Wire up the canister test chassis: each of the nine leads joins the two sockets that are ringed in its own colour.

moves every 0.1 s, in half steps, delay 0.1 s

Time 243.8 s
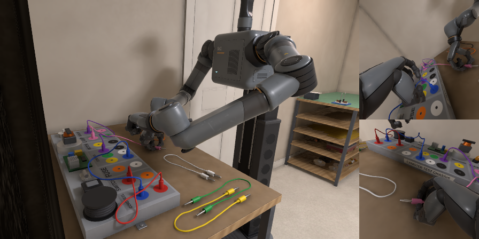C516 R473603477535591477427511432003t518532607i525559609m506544575r487540566e510554588 L465567425465587536561550438009t517472607i526436609m506456575r487460567e575510400

Rt502517491i498483489
Ri499484490m500500497r500500497
Rt503517493i499485491m500500497r500500497
Rm500500497
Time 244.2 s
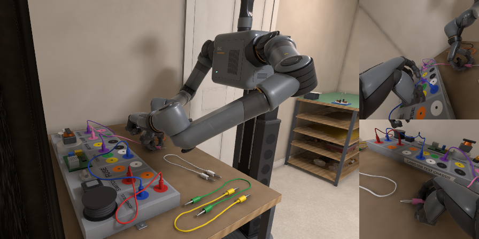C516 R474603477535591477427511432000t516534606i525556607m506544572r487540563e510554588 L465567425465587536561550438009t517472607i526436609m506456575r487460567e575510400

R499502502m500500497r500500497
R499494502m500500497r500500497
R499484502
R498470499t504515493i499485492m500500497r500501497
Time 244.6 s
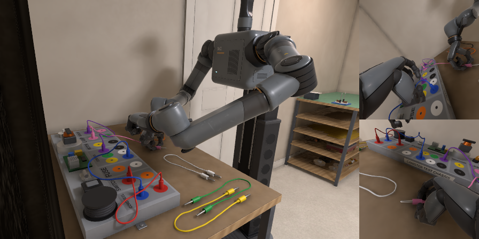C516 R473602478535591478427511432000t516534607i525556608m506544568r487540560e510554588 L465568425465587536561550438009t517472607i526436609m506456575r487460567e575510400

R500462500t503511495i499489494m500500497
R502466501t503508497i500492496m500500497r500501498
R500474500m500501498r500501499
R500486500r500501499
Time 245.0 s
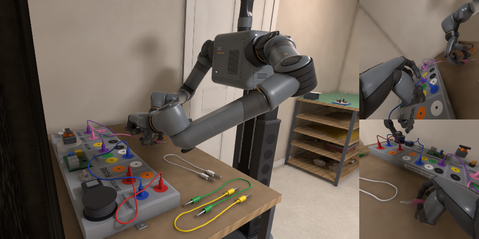C516 R474595477535591477427511432000t516533607i525556609m506544564r487542557e508553589 L465567425465587536561550438009t517472607i526436609m506456575r487460567e575510400

Rm500501499r500501499
hold
R500498500
hold
hold
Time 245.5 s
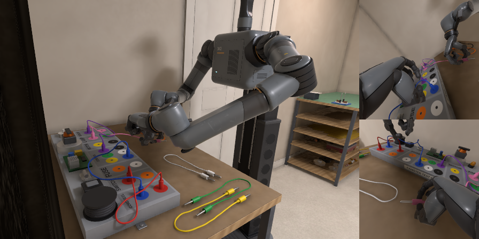C516 R473594477535591477427511432001t516533607i525556609m506545563r486543556e508553589 L464568425465587536561550438009t517472607i526436609m506456575r487460567e575510400

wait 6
R497496501501500503500
R487476506500500512500
R475452510498500522500
R468440513497500531500e489488521
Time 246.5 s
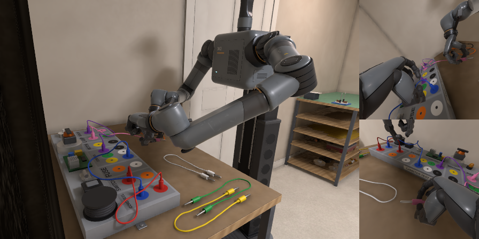C516 R472592478532592478427509432001t516533607i525556609m506545563r486543556e508552590 L464568425465587536561550438009t517472607i526436609m506456575r487460567e575510400

R466438514499500537500
R466442514500500535500t502510496i499491495
R462444516500500535500t502509497i499492496 L500500500
R457448516501500536500
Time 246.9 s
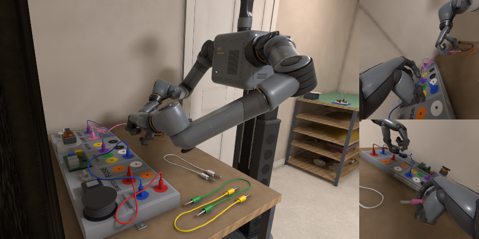C516 R464579481508597477427490432001t516533607i525556609m506545563r486543556e506550594 L464567425465587536561550438009t517472607i526436609m506456575r487460567e575510400

R453452518503502537500
R451458519506502536500t503509496
R447466521507500535500
R442472521507500535500
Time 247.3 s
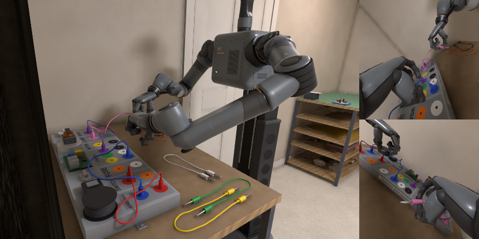C516 R453569485482596480432473432001t515533608i525556609m506545563r486543556e504548596 L464568425465587536561550438009t517472607i526436609m506456575r487460567e575510400

R440480522509500536500t503510496i499491495
R439484523509500536500t503509496
R439488523511500535500t503510496
R439492523512502533500t503512495i499489494e490488508
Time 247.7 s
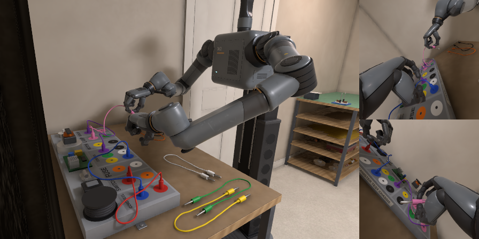C516 R440563490458589485441461430001t515533608i525556609m506545563r486543556e502545599 L464568425465587536561550438009t517472607i526436609m506456575r487460567e576510400

R437494522512502533500t503509496i500492495e490488505
R437496522514500534500
R436496524515500533500t503510496i499491495
R439498523516500531500t503512495i499489494
